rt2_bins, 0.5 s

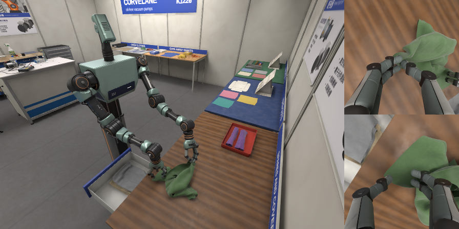R 535 -155 833, 1 2 -100, 69 72 2, 38, tips 0 -28 145, 12 28 146, -12 28 146. L 684 21 910, 35 -29 -89, -45 -88 11, 0, tips 0 7 147, 12 -6 146, -12 -8 148. Base. Camera 978 -605 1716, -49 68 -55, 82 57 -2

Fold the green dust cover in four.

0 128 130 122 127 128 169 167 128 128 128 128 128 128 128 128 128 128 128 128 128 128 128 255 128 128 128 128 128 128 128 128 128 128 128 128
